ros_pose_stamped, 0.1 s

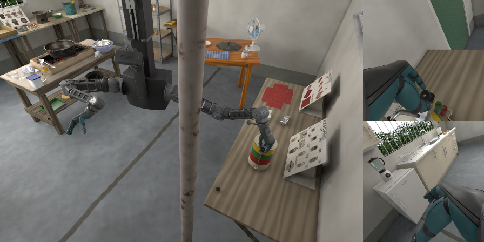R 504 -286 297, 81 17 -55, 13 -98 -12, 96, tips 15 -12 123, 21 106 124, 4 106 125, -13 107 122. L 296 851 237, 0 1 -100, -75 -66 0, 17, tips 13 -25 125, 17 -69 126, 7 -44 70, -10 -41 63. Base. Camera 1248 593 1219, -72 -19 -66, -25 97 -1
right_pose: {position: {x: 0.5037, y: -0.2863, z: 0.2970}, orientation: {x: -0.881, y: -0.027, z: -0.464, w: 0.084}}
right_gripper: {position: 0.0960}
right_thumb: {thumb_x: 0.0150, thumb_y: -0.0120, thumb_z: 0.1231}
right_index: {index_x: 0.0211, index_y: 0.1057, index_z: 0.1242}
right_middle: {middle_x: 0.0040, middle_y: 0.1062, middle_z: 0.1253}
right_ring: {ring_x: -0.0125, ring_y: 0.1067, ring_z: 0.1216}
left_pose: {position: {x: 0.2962, y: 0.8510, z: 0.2366}, orientation: {x: -0.911, y: 0.412, z: 0.002, w: 0.002}}
left_gripper: {position: 0.0167}
left_thumb: {thumb_x: 0.0131, thumb_y: -0.0250, thumb_z: 0.1247}
left_index: {index_x: 0.0170, index_y: -0.0689, index_z: 0.1259}
left_middle: {middle_x: 0.0066, middle_y: -0.0444, middle_z: 0.0700}
left_ring: {ring_x: -0.0100, ring_y: -0.0412, ring_z: 0.0629}
base: {forward: 0.0000, left: 0.0000, turn_left: 0.000}

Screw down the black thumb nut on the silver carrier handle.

left_pose: {position: {x: 0.2962, y: 0.8510, z: 0.2369}, orientation: {x: -0.911, y: 0.412, z: 0.002, w: 0.002}}
left_gripper: {position: 0.0000}
left_thumb: {thumb_x: 0.0161, thumb_y: -0.0340, thumb_z: 0.1227}
left_index: {index_x: 0.0160, index_y: -0.0589, index_z: 0.1239}
left_middle: {middle_x: 0.0066, middle_y: -0.0445, middle_z: 0.0694}
left_ring: {ring_x: -0.0100, ring_y: -0.0412, ring_z: 0.0630}
